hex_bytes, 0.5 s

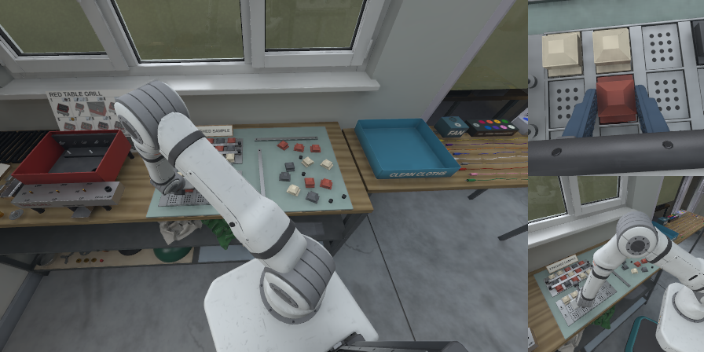R -332 754 539, -2 85 53, 100 -1 4, 39. Base. Head -27 52. Camera 793, 0 79 62, 100 0 0

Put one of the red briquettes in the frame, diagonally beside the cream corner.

7FB80480E80080080081C800800800800800
